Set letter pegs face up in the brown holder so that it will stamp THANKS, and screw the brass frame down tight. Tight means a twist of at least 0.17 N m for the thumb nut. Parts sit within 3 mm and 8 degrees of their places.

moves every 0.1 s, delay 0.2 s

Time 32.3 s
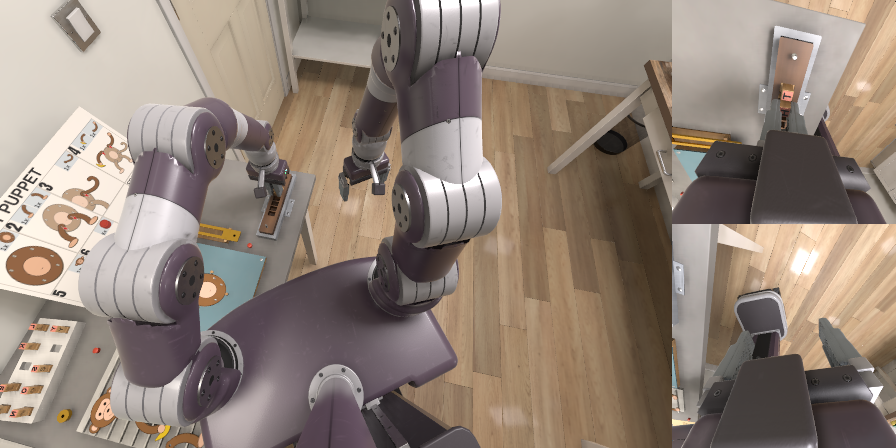C565 R517662350500600499591500541094e523542320 L455678359500600501598500480013e451570310

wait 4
L499500498
L499502498
L499502499
L499503499
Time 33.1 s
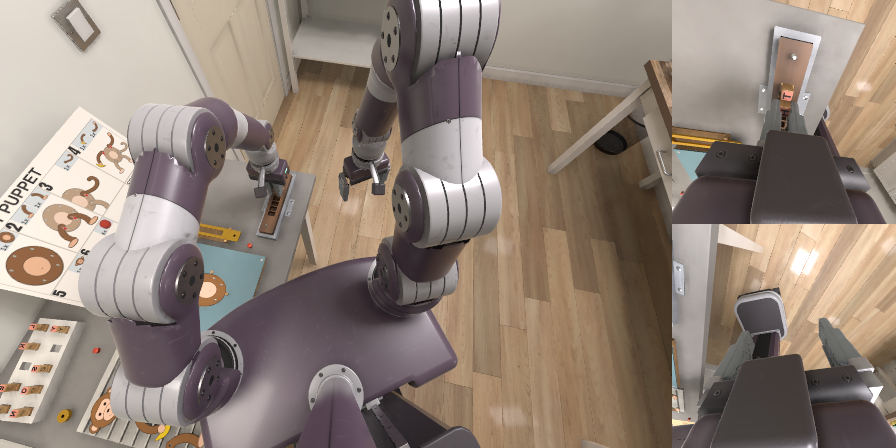C565 R517662350500600499591500541094e523542320 L455678359500600501598500480013e451570310

L499503499
L499503499
L499502499
L499502499
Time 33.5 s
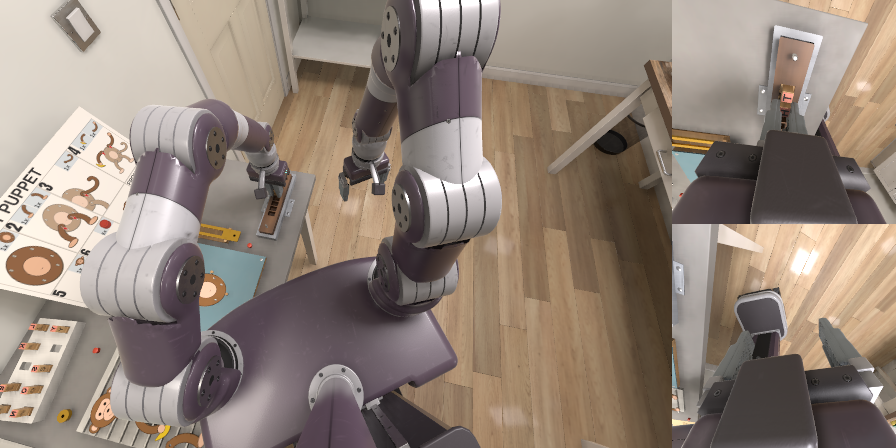C565 R517662350500600499591500541094e523542320 L455679359500600501598500480013e451571311

L499502499
L499502499
L499502499
L499502499
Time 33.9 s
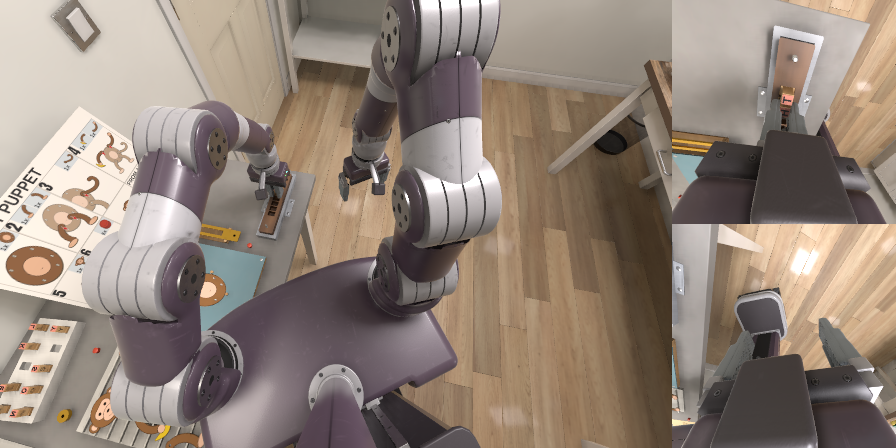C565 R517662350500600499591500541094e523542320 L455681359500600501598500480013e451572311

L499502499
hold
hold
hold
